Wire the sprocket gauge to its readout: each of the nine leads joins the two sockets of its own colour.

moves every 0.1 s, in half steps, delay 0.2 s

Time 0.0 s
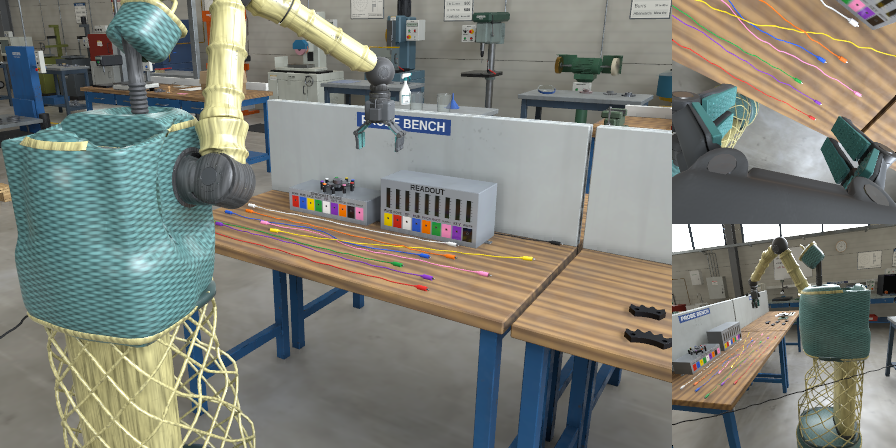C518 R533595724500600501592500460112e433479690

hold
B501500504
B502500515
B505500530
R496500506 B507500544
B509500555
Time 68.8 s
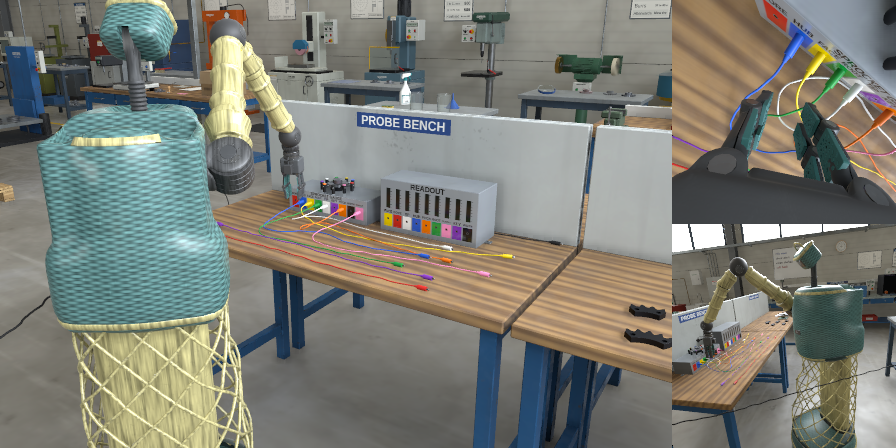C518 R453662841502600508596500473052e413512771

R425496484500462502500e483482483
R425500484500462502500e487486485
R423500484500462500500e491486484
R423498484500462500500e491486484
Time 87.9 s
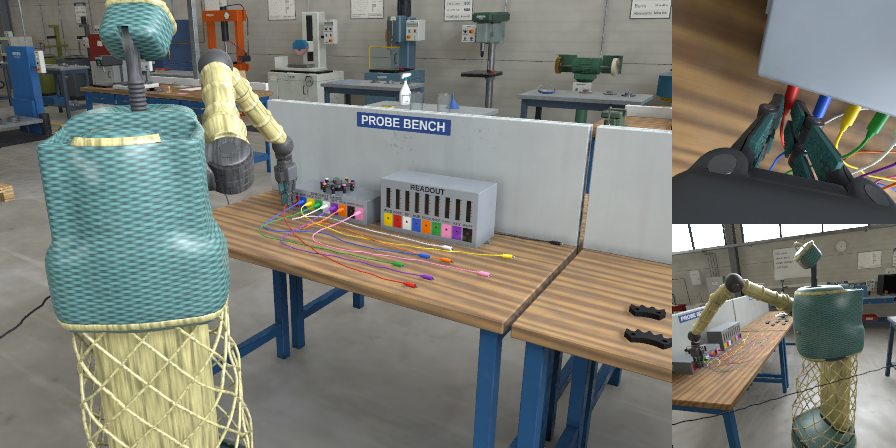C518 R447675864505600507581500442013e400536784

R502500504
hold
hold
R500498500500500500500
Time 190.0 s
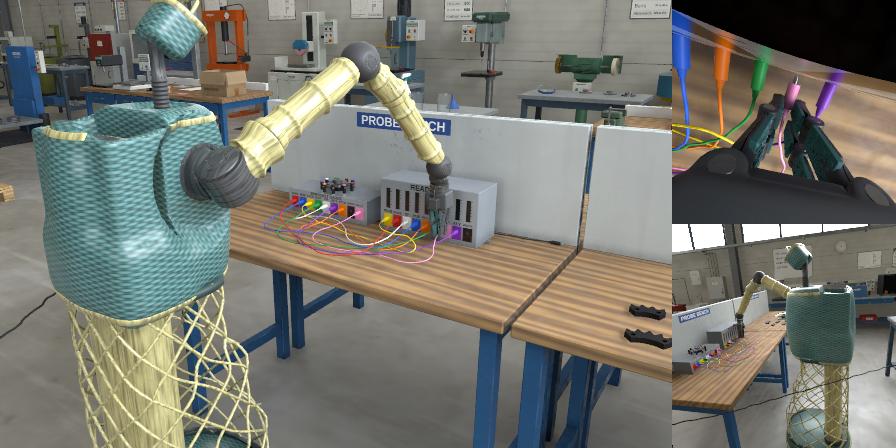C518 R587675762504600506581500442013e518530711

hold
hold
R504498506502500498500
R507498510
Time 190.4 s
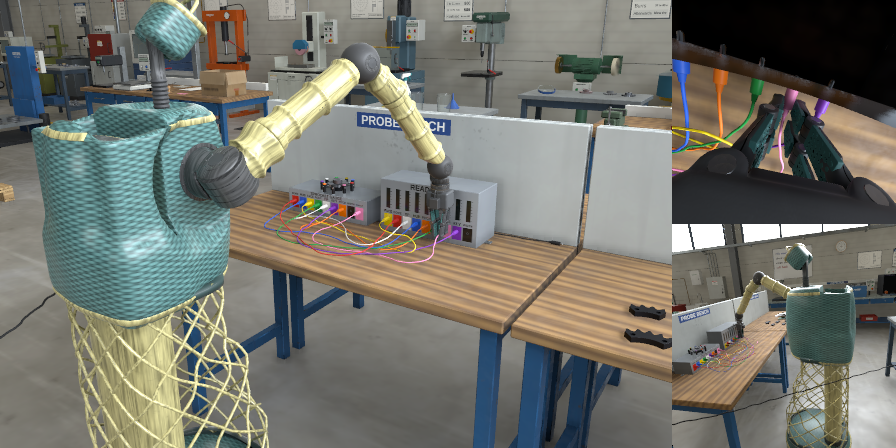C518 R588675763504600506581500442013e518531711

R509498515502500496500
R513498519504500496500
hold
hold
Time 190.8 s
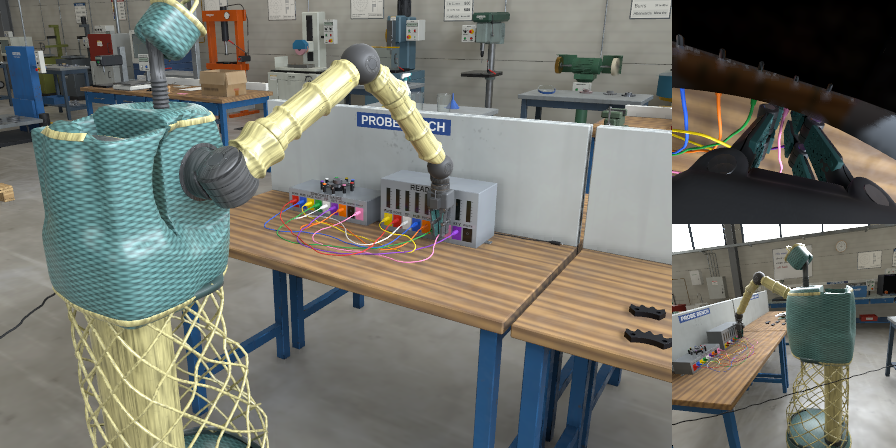C518 R589675764505600506581499442013e518531712

R504498506502500498500
R502498502
R502498502500500498500
hold
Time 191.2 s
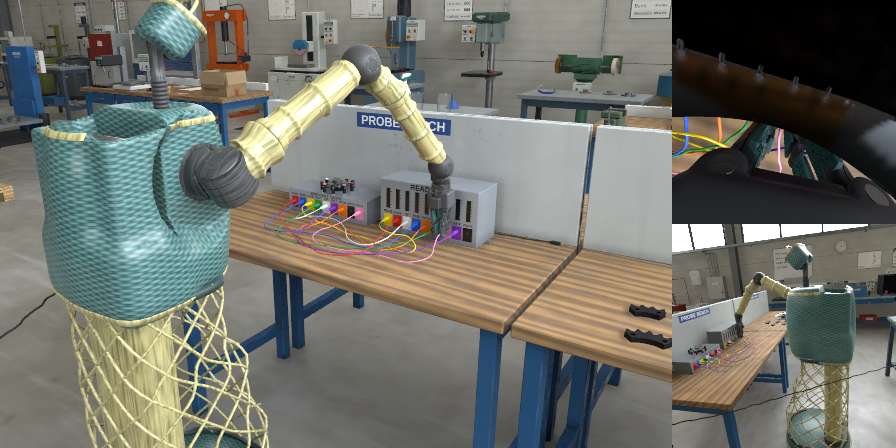C518 R589675765505600506581500442013e519532712

hold
R500498500
R498498500
R498498498
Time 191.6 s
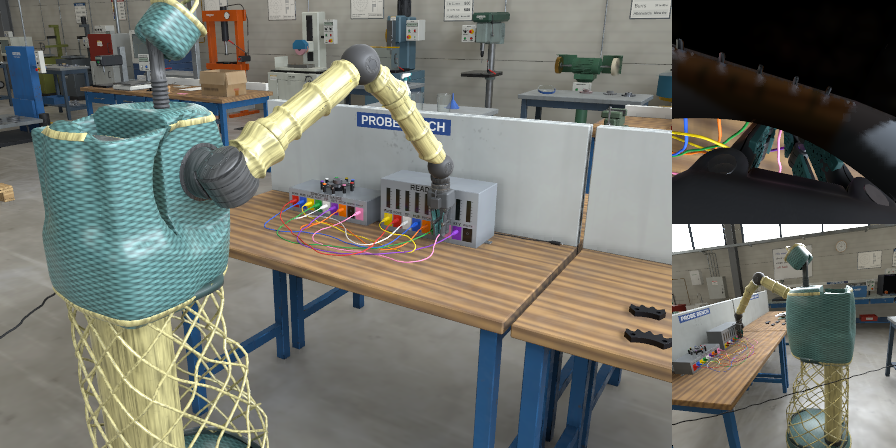C518 R589675765505600506581499442013e518532712

hold
hold
R498498500500500502511
hold
R498498498500500500500
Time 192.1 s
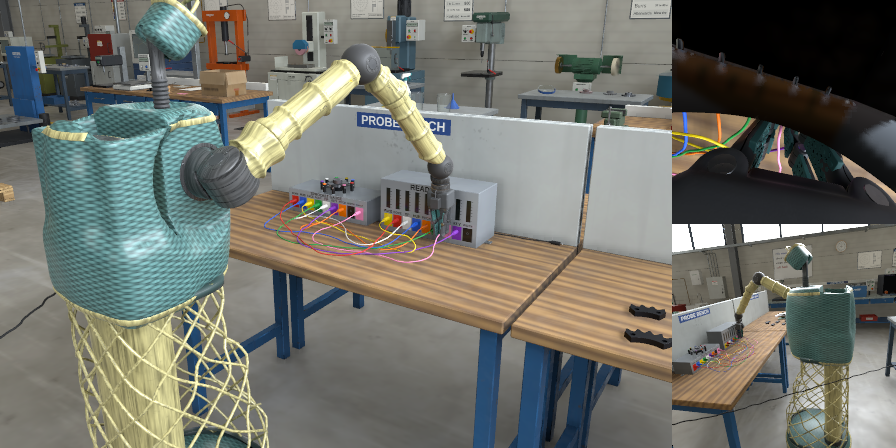C518 R589675765505600506581499442013e518531712

hold
R496490496
R492472492
R479458475500504500532e475456489
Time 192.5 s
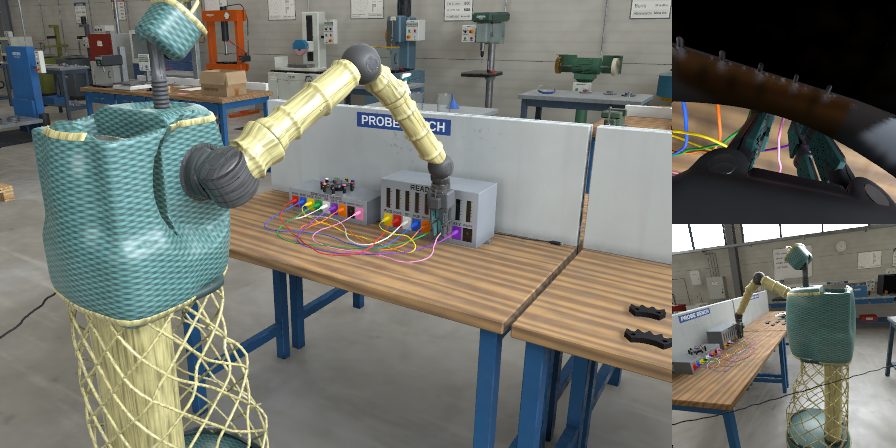C518 R589675764505600506581500442024e518531712

R461458450500512500500
R447462433500516500500
R444466425500518500500
R444470423500518500500
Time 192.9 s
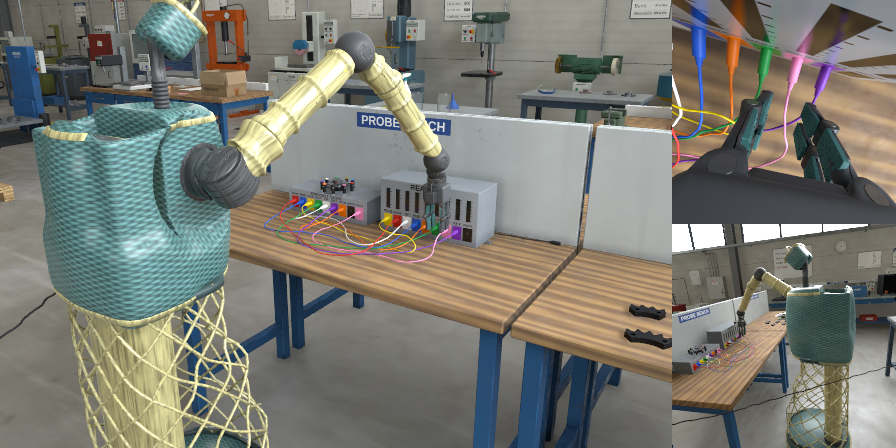C518 R584668758505600506579500439040e514523709

R444470423498518500500
R442470423498518502500
R442468423498518502500
R446470425498518502500
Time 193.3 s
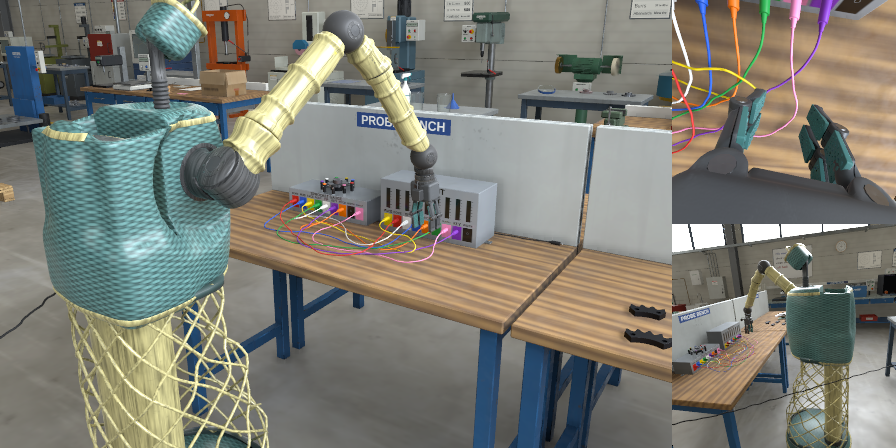C518 R571660740507600506569499428056e506509701

R450472431500516500500
R459478446500514500500
R470484460498510502500
R483492479498506502500
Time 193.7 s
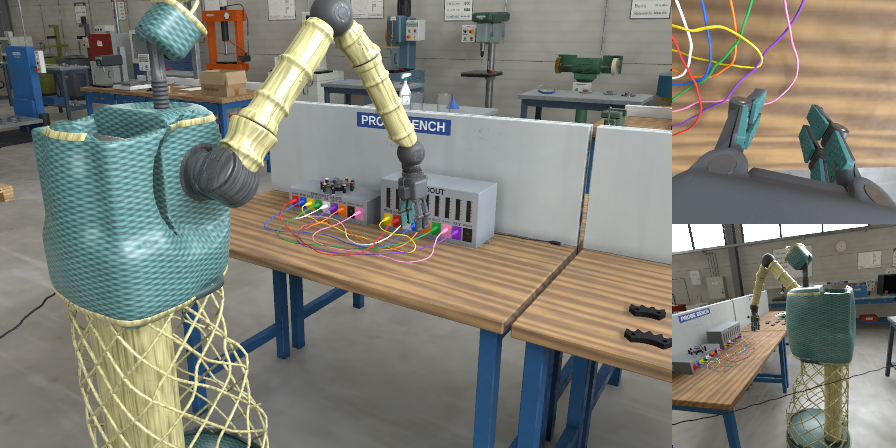C518 R561655726507600505561500420056e498497693

R494498492
hold
hold
hold
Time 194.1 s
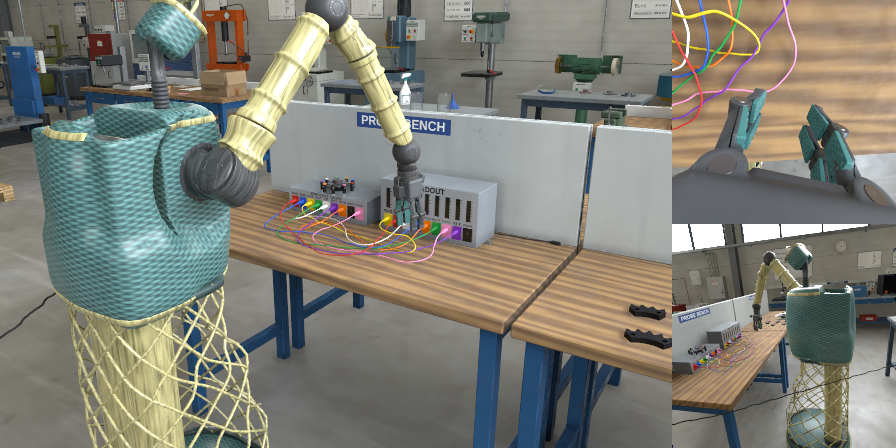C518 R557653720507600504556500417056e495494691

B500500498
B500500493
B500500486
B500500478
B500500471
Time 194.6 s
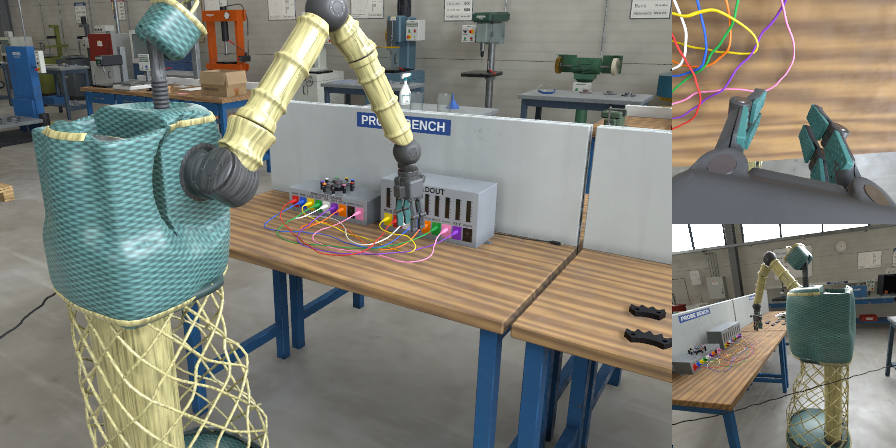C518 R558653719507600504556500417056e496494690

R500498498 B500500464
B500500457
R498500498 B500500450
R498500498 B500500444
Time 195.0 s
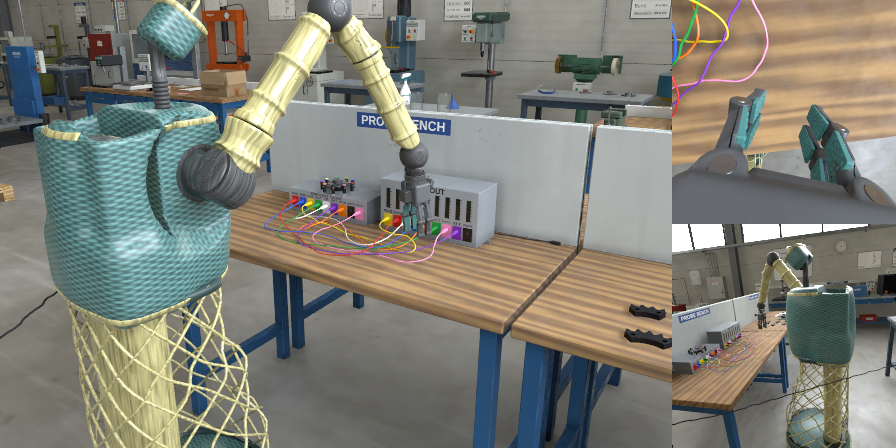C518 R562653704507600503549500413056e498494680

R500500498 B500500439
R500498498 B500500434
B500500429
B500500425
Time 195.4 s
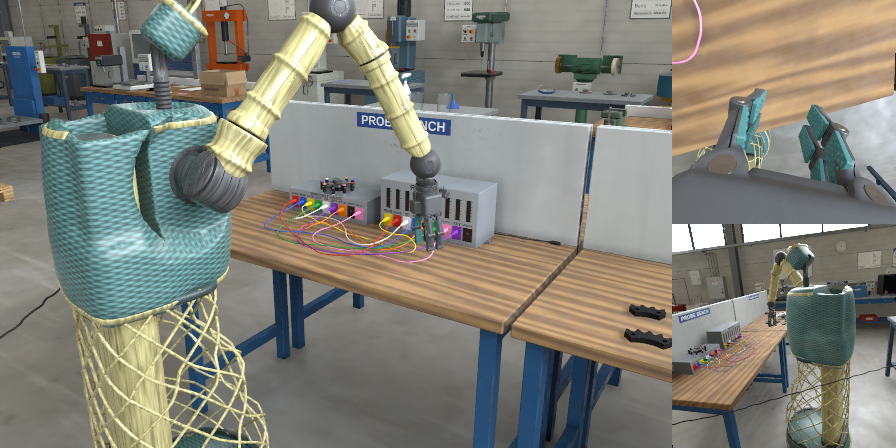C518 R567653677507600503536500407056e500494660

B500500422
B500500419
R498500500 B500500416
B500500415
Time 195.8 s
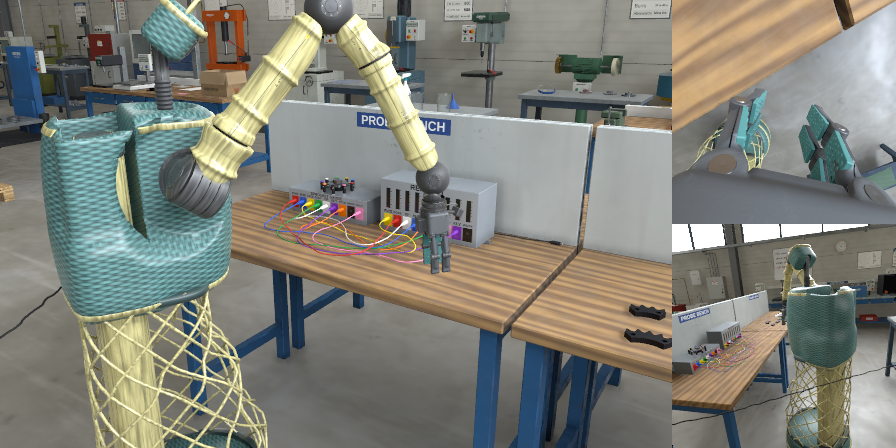C518 R566653636508600501515500401056e497494633

B500500415
R500498500 B500500416
B500500416
B500500417
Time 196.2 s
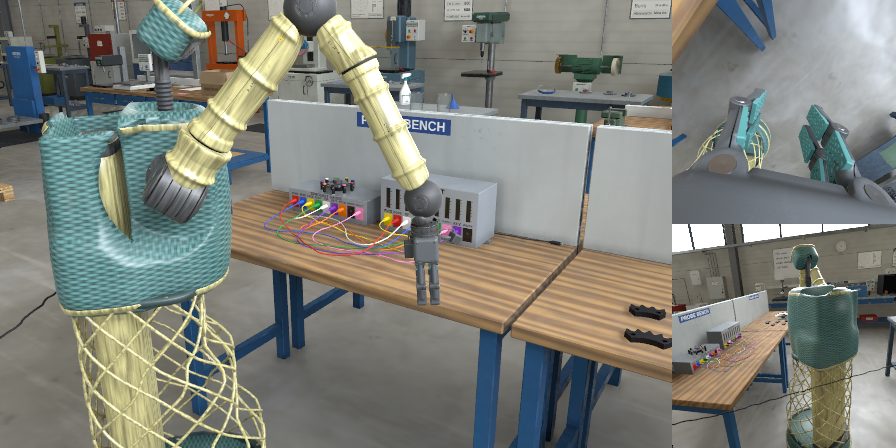C518 R552653584508600499487500401056e487494603

B500500419
B500500422
B500500426
B500500430
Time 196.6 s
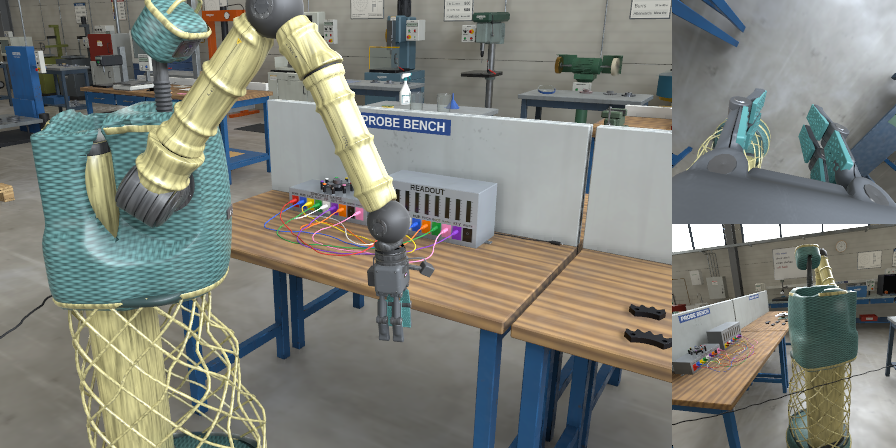C518 R529653543507600497463500407056e470494578

B500500434
B500500439
R502500504 B500500444
B500500451
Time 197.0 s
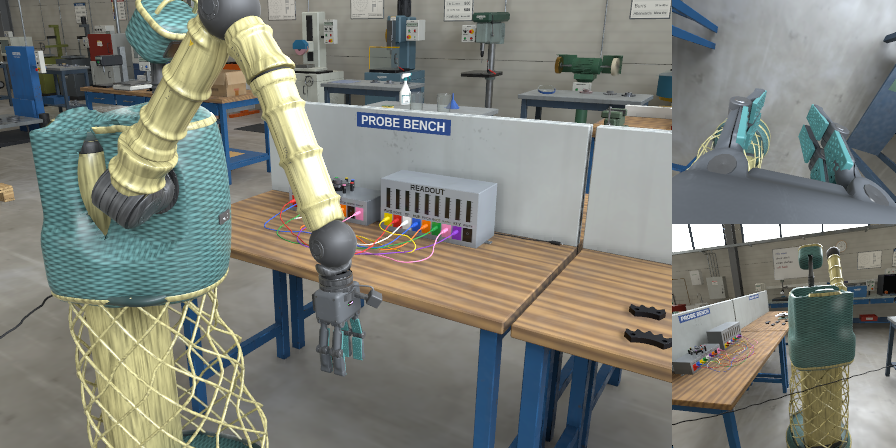C518 R504653516507600496446500416056e451494560

B500500457
B500500464
B500500471
R502498502 B500500479
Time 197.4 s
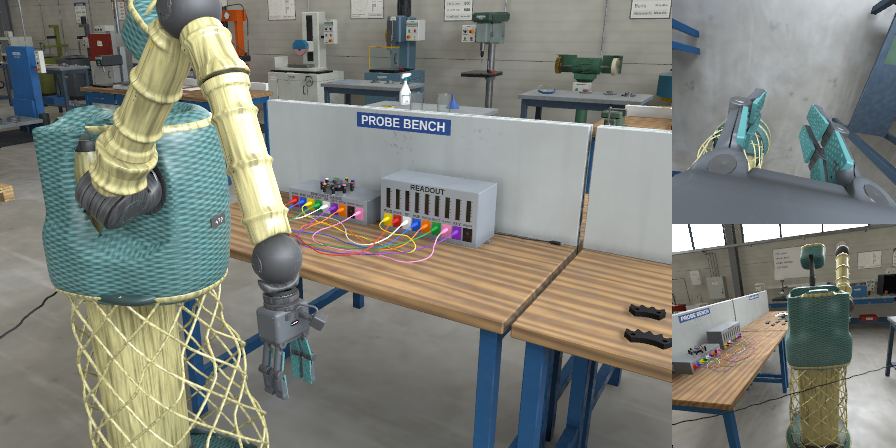C518 R478653497506600495432500426056e435494550

B500500486
R504498502 B500500493
B503500498
B511500501
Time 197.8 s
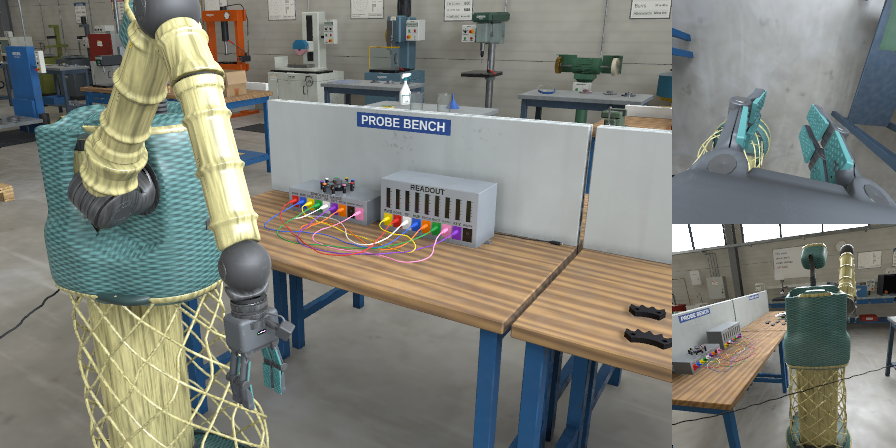C518 R467653490505600494428500431056e428494547

R502502500 B520500501
B529500500
B537500500
B544500500
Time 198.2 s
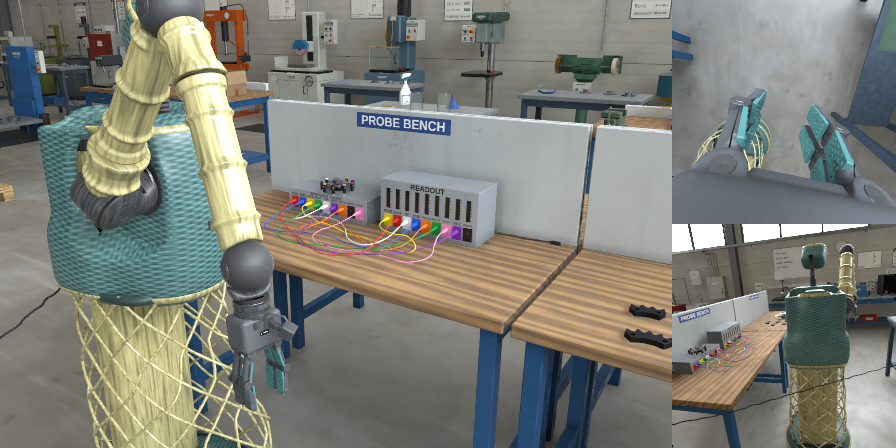C518 R469652489506600494427500431056e431494544

B550500500
B557500500
B561500500
B564500500
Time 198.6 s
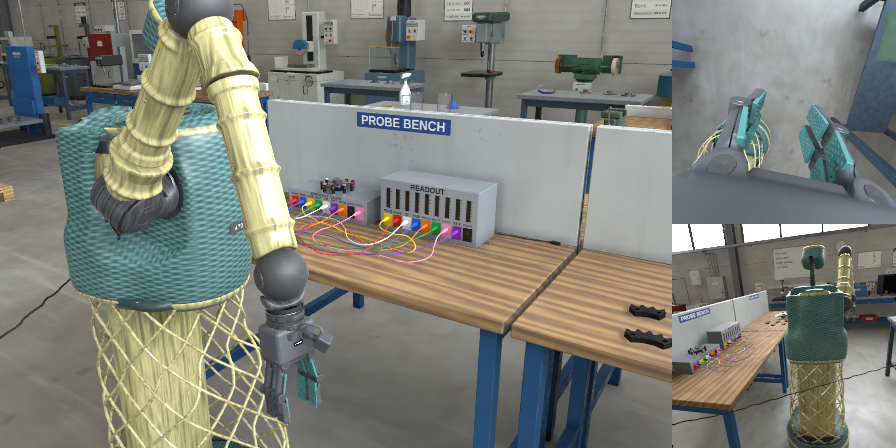C518 R486653479505600494427500431056e447494536

B566500500
B567500500
B567500500
B565500500
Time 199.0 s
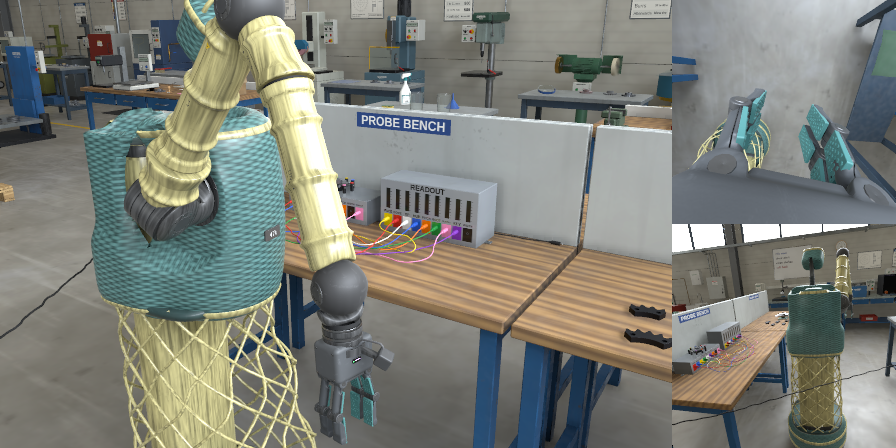C518 R507653468505600494427500431056e471494522

B561500500
B557500500
B551500500
B544500500
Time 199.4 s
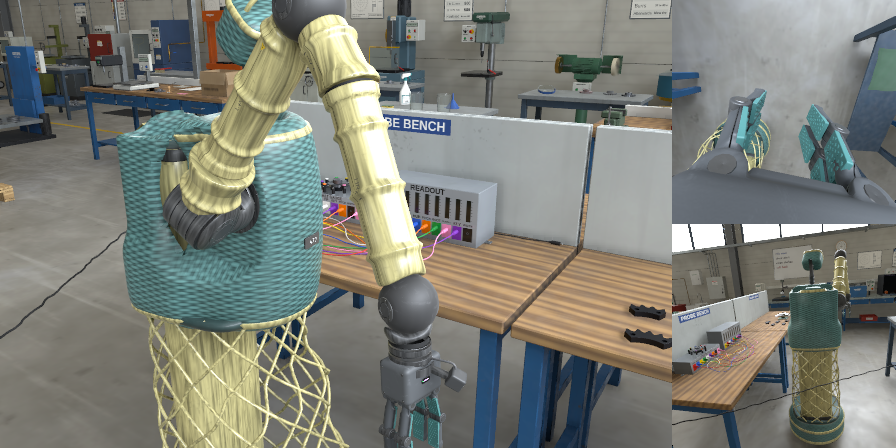C518 R531653454505600494427500431056e495494509

B537500500
B529500500
B520500500
B510500500
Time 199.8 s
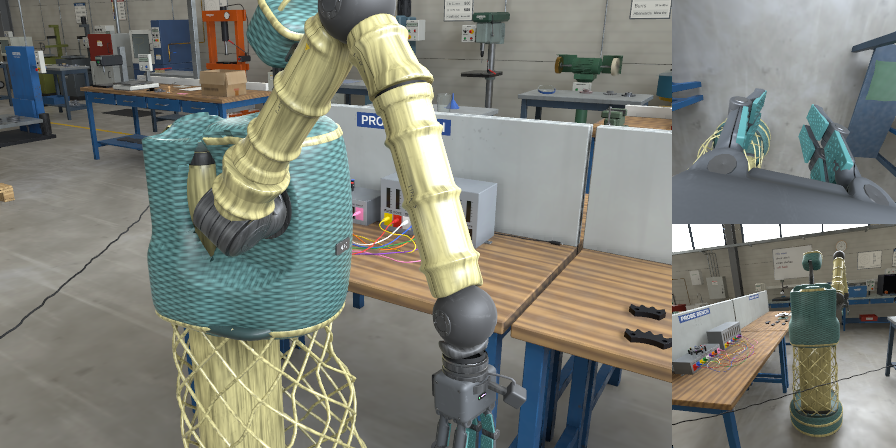C518 R551653443505600494427500431056e512494499

B503500501
B500500506
B500500512
B500500520
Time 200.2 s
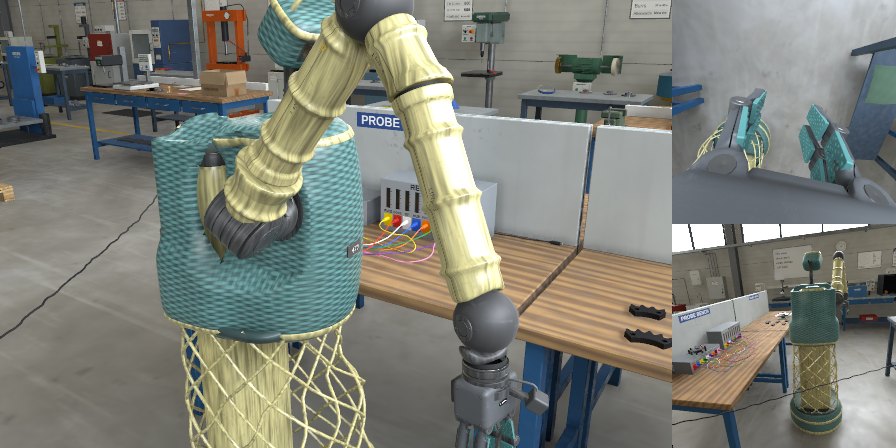C518 R556653440505600494427500431056e517494497

B499500526
R502498502 B499500533
B500500539
R504498502 B500500545
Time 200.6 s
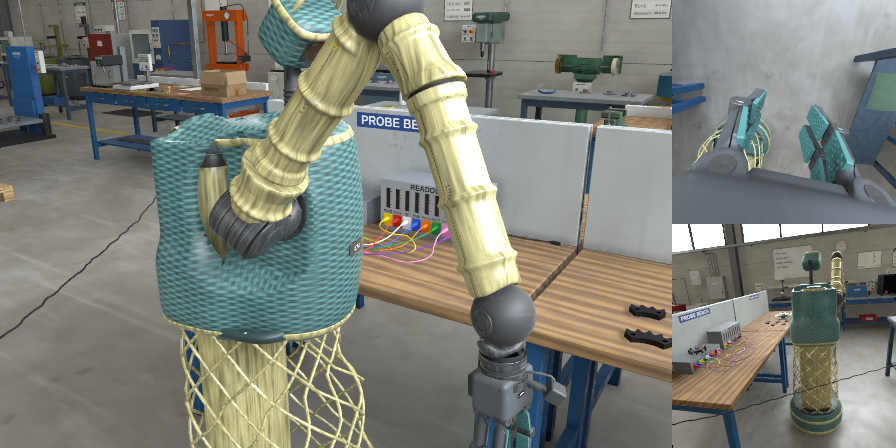C518 R563653444506600494430500428056e523494499

R504502502 B500500551
B500500556
B500500561
R500498502 B500500566
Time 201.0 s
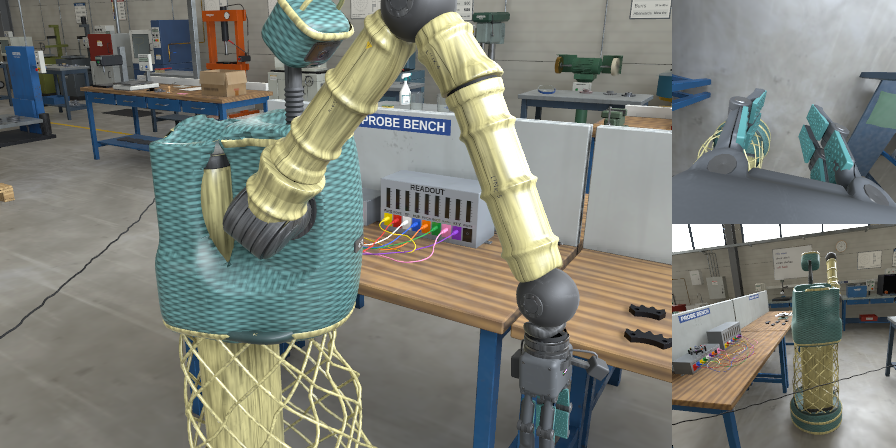C518 R583653457506600495440500420056e537494508

R502500502 B500500570
R502500502 B500500573
B500500577
R500498502 B500500580
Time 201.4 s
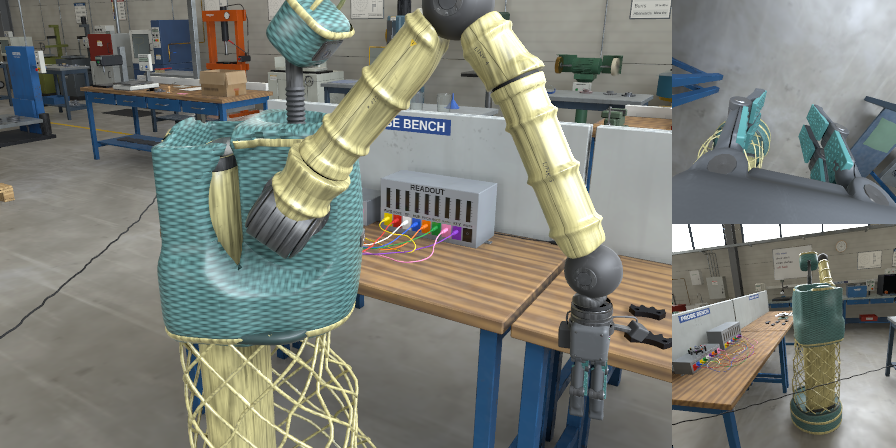C518 R612653486507600496458500409056e555494524

B500500583
B500500584
R500498502500498500500 B500500585
R498498502 B500500586
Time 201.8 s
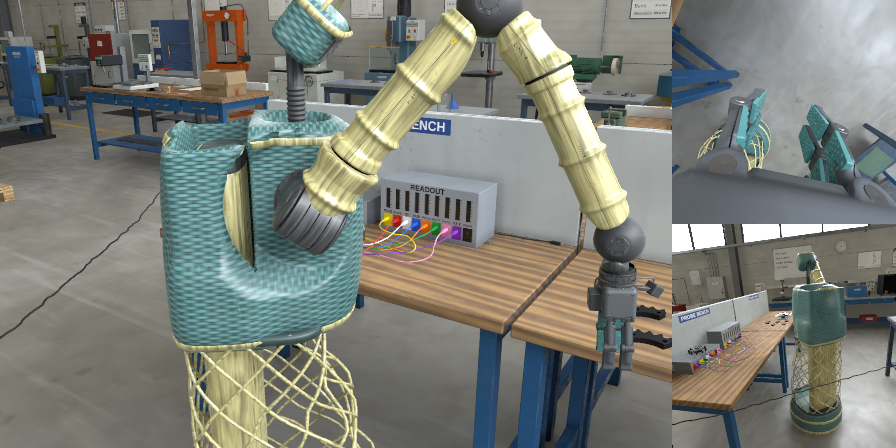C518 R637653524508600498481500402056e573494547

B500500586
B500500586
B500500585
B500500583
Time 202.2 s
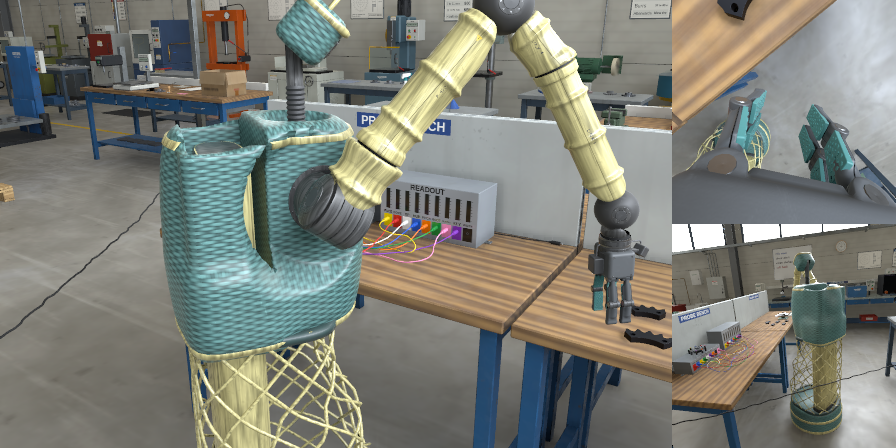C518 R653653570508600500507500400056e585494576

B500500581
B500500579
B500500576
B500500572
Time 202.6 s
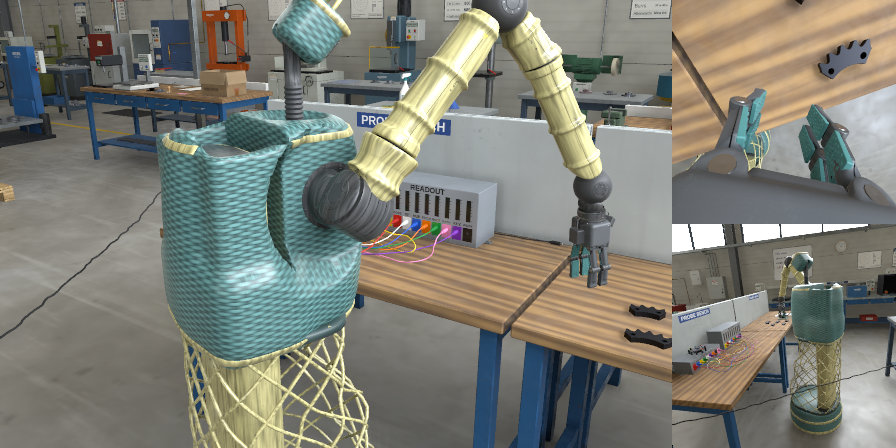C518 R657653617507600502532500405056e589494606

R500500498 B500500568
B500500564
B500500559
B500500554
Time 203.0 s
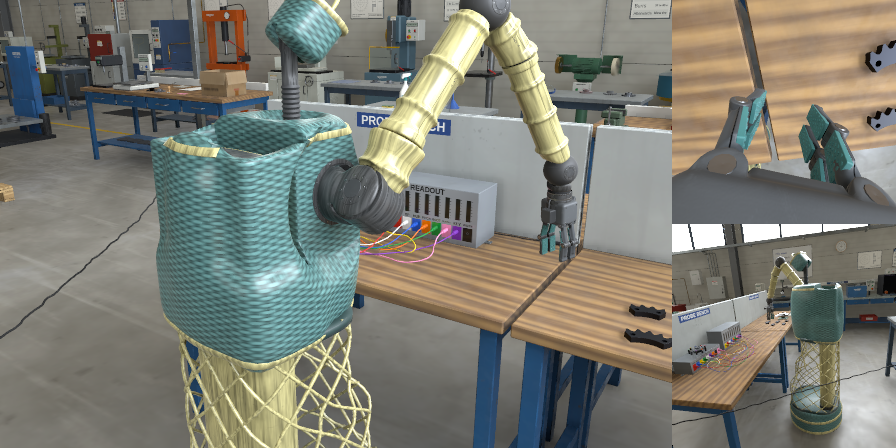C518 R650653658507600504551500414056e586494633

R498498498 B500500548
B500500542
B500500536
B500500530
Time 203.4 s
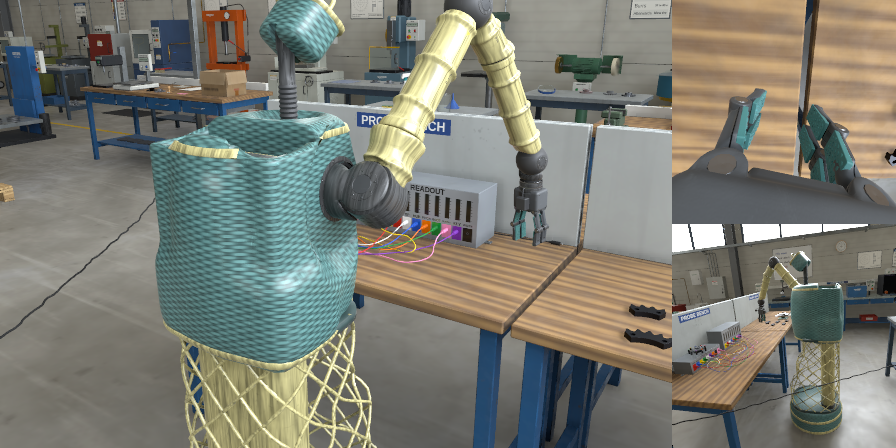C518 R639653688506600505565500424056e581494652

B500500523
R500500498500502500500 B500500516
R502500496 B500500510
hold
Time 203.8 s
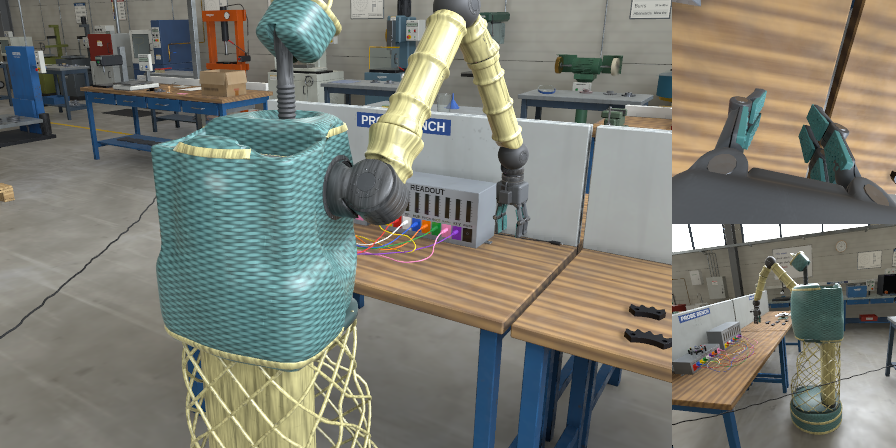C518 R631653703506600505572500430056e576494662

hold
hold
hold
R510502509500508502460
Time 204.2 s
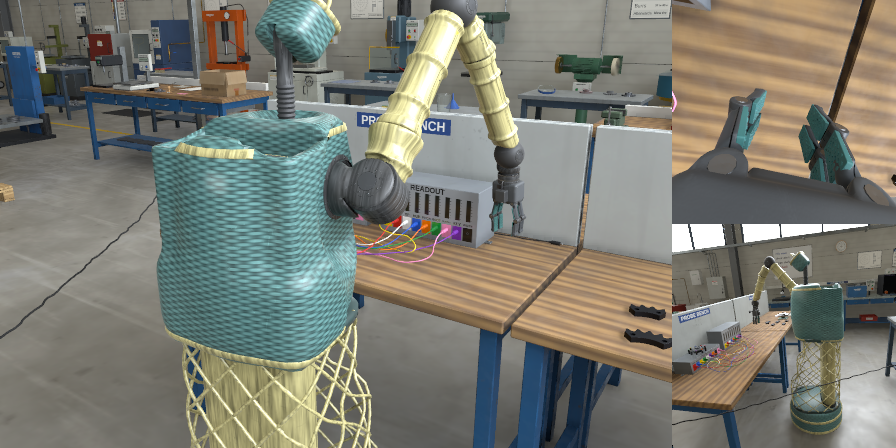C518 R630653706506600505572500431056e575494664

R523504515502518502460
R535510524504526504461
R542512530504532504500
R548510535504534504500
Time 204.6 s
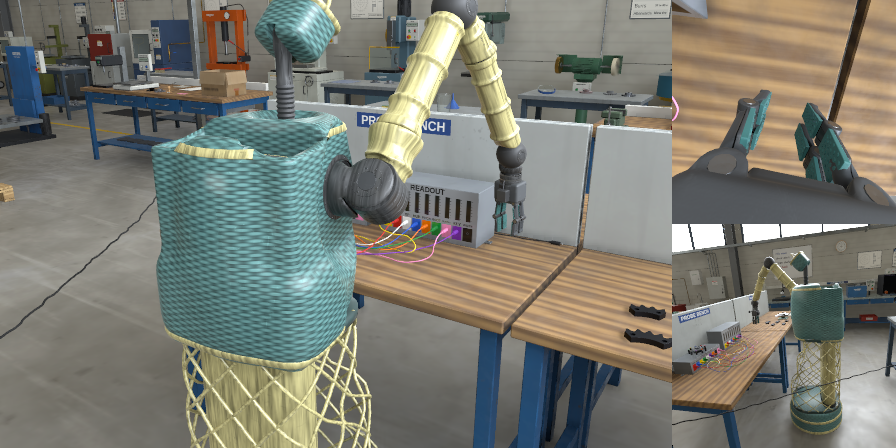C518 R631653707505600505569500428044e576495666

R548510535504536504500
R550510535506538504500
R550512533506538504500
R548512533508536502500
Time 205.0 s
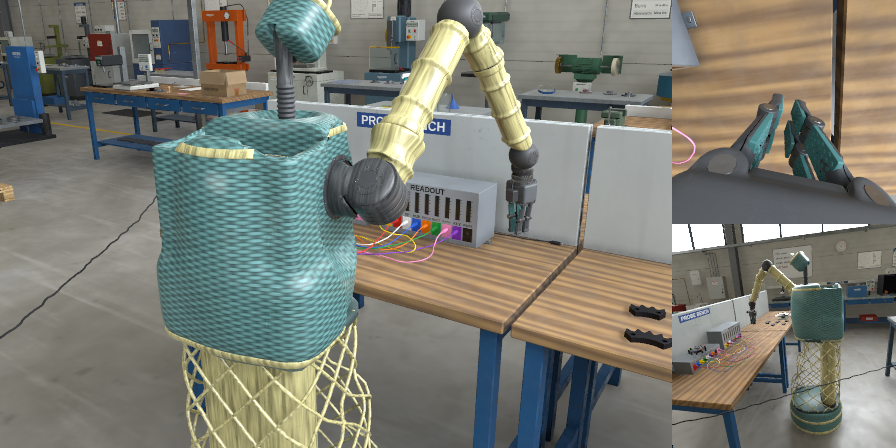C518 R641655713503600507550505414014e581502671

R548510535508536502500
R550510535506536502500
R550510535506536502500
R550512535508536500500
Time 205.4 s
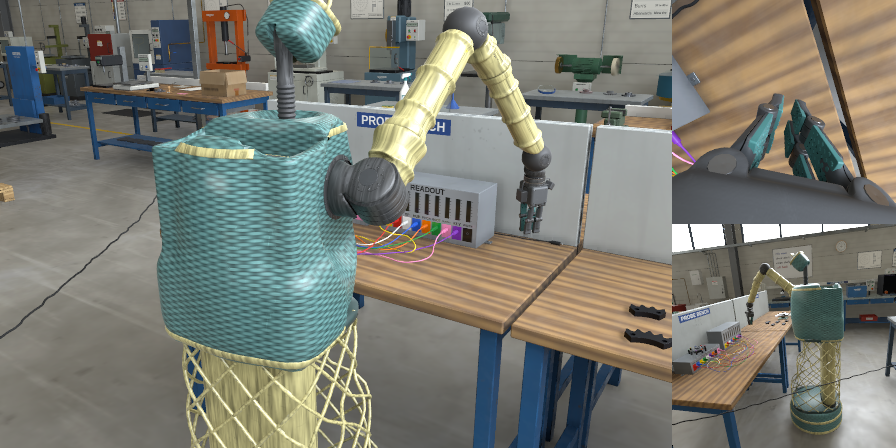C518 R653658722502599511521511403014e586509676

R548512535508538500500
R550510535508538500500
R550510535508536498500
R550512537508536498500
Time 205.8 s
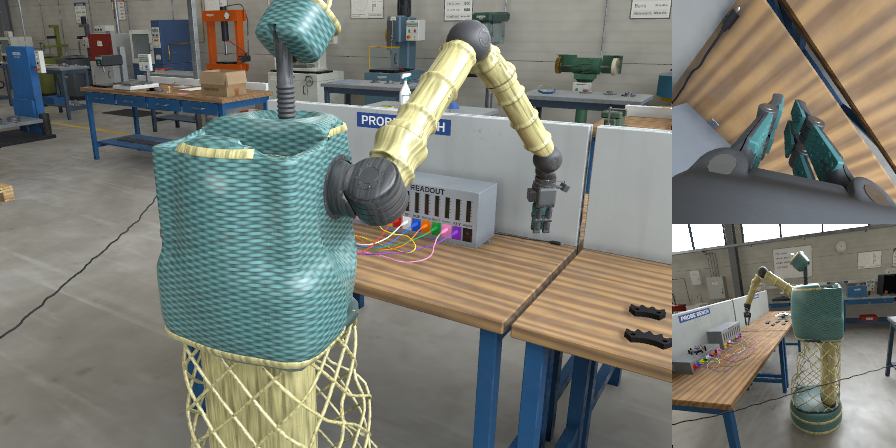C518 R663661728503599515497515401014e589517682

R552514539508536498500
R558520541508536498500
R562526547508536496500
R561534553506532496500e510576543
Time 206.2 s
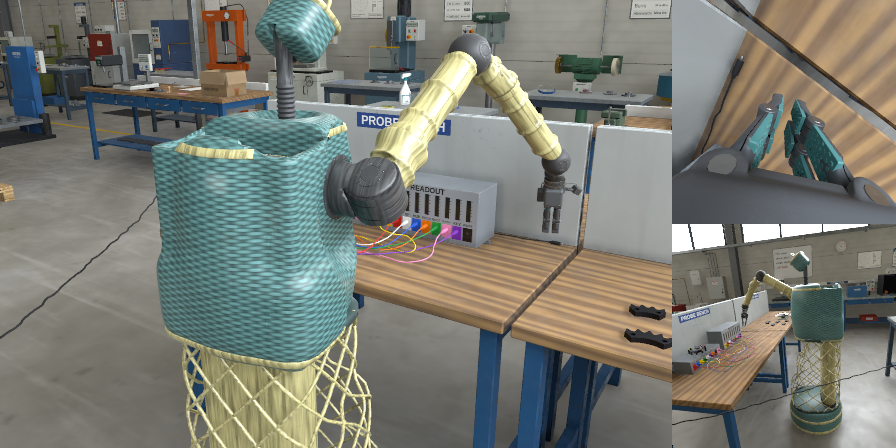C518 R675664737508598519467520408014e591526687

R557538553504524496500e512582541
R544532542504516498500e513566527
R529522528504508498500e511544515
R513508513502504498500e506520504
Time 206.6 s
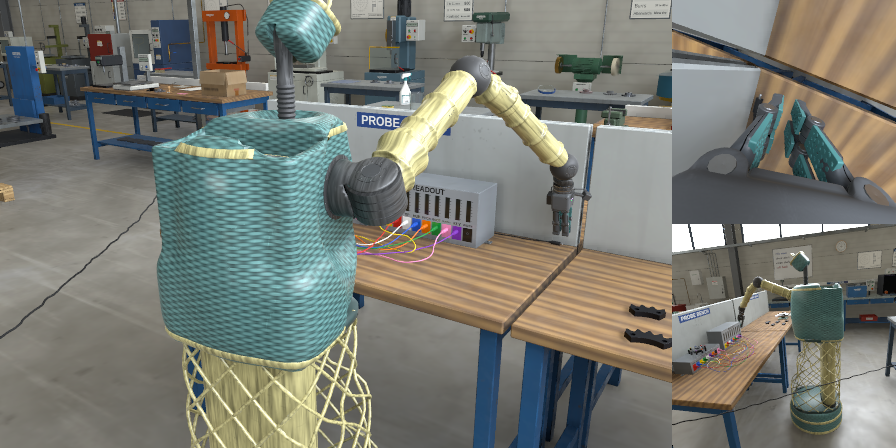C518 R687669747513597520449524418014e594542696

hold
hold
R498498500
hold
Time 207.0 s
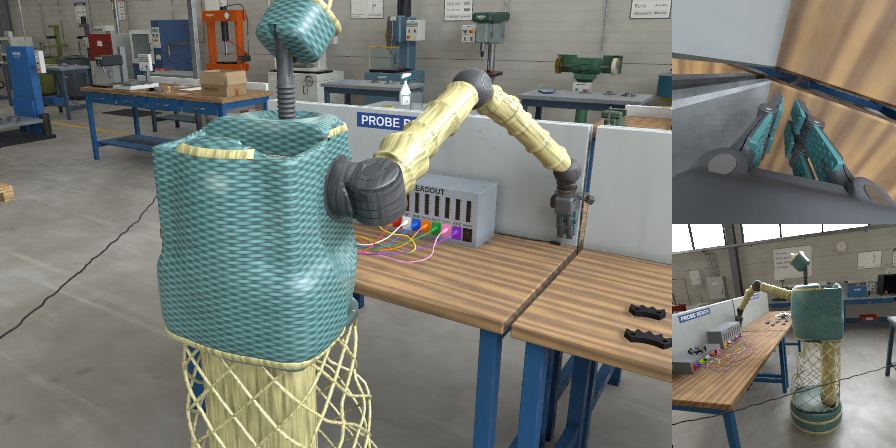C518 R692674752515597521443525421014e595548698

hold
R498500502
hold
hold
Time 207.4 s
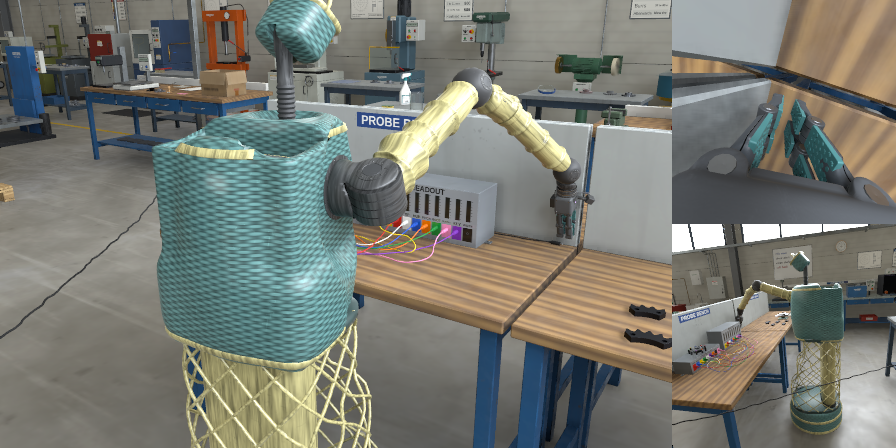C518 R692674752515597521444526421014e595548698

hold
hold
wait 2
R510510505
R522524507
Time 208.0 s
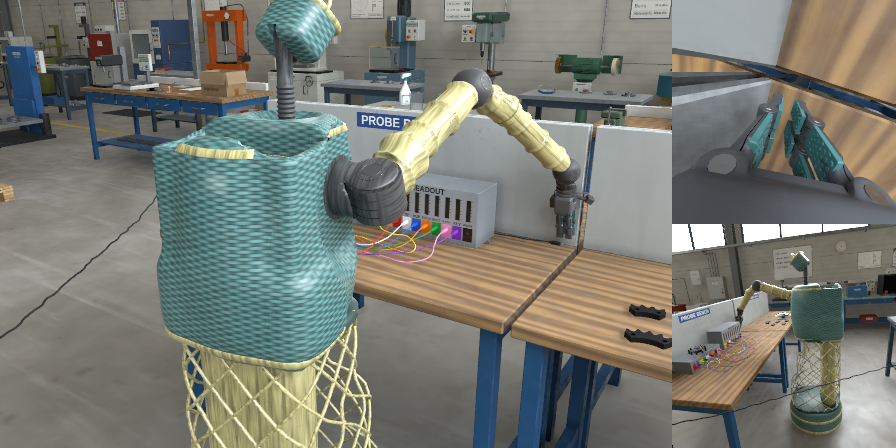C518 R692674752515597521444526421014e595548698

R530540508
R530546508500500498500
R518538505
R506524504
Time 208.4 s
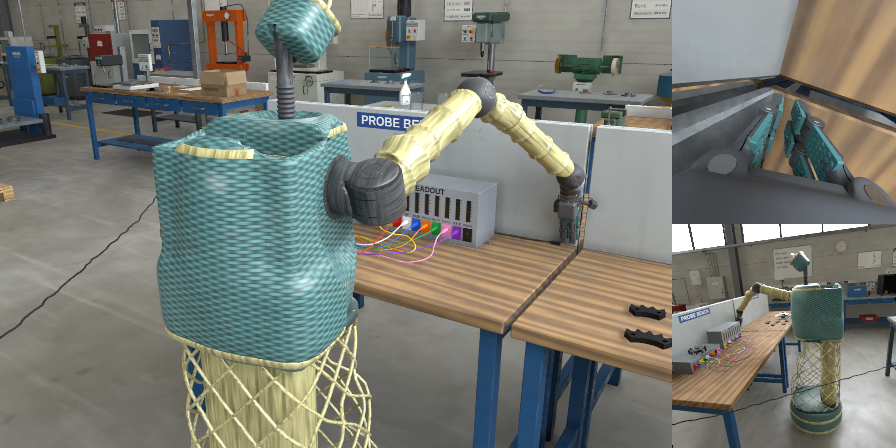C518 R697680754515597521444525421014e599555698

R498516502
R498512500
hold
R500506500
